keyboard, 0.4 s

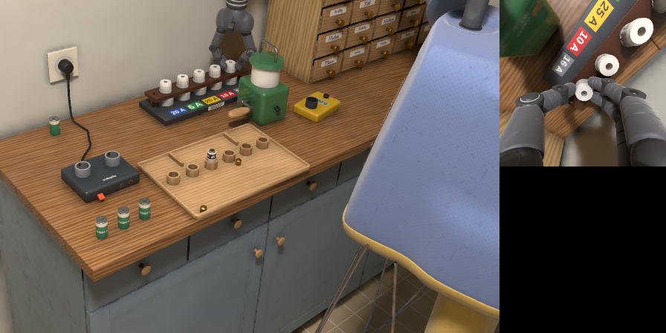R 26 869 1785, -1 100 0, -98 -1 22, 21, tips 0 -23 176, 15 18 177, -15 24 178. Camera 1817, 5 57 82, 100 -9 0

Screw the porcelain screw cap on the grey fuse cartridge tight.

> r10 z7 thumb 0 -16 5 index 0 8 2 middle 0 17 4
